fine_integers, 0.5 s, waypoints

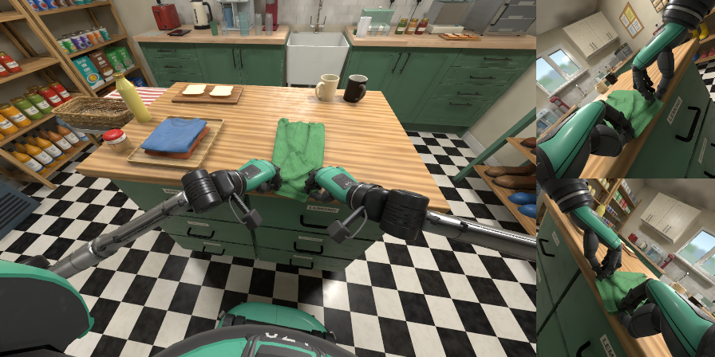R 427 -59 914, 30 22 -93, 75 54 37, 0, tips 17 43 122, 23 58 125, 4 60 124, -13 54 121, -28 56 109. L 431 52 913, 31 -23 -92, -76 52 -39, 0, tips 13 -51 120, 24 -53 125, 4 -62 124, -13 -54 122, -28 -56 109. Base. Head 9 43. Camera 129 12 1307, 64 11 -76, 15 -99 -2
42679,-5896,91374,13332,26092,5049,48,1658,4325,12224,2320,5781,12531,405,5965,12422,-1284,5423,12142,-2797,5570,10915,43102,5191,91292,-13654,25830,-5260,0,1277,-5093,11981,2420,-5263,12470,356,-6238,12357,-1266,-5443,12163,-2752,-5641,10926,0,0,0,1502,7503

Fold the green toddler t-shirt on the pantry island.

42676,-5885,91461,13339,26096,5041,0,1932,6914,10826,2017,3978,11729,436,5264,12130,-1284,5324,12142,-2791,5539,10914,43120,5153,91455,-13663,25832,-5265,0,1795,-7083,10912,1996,-3561,11712,406,-5640,12143,-1271,-5532,12177,-2706,-5713,10926,3,1,0,1501,7495
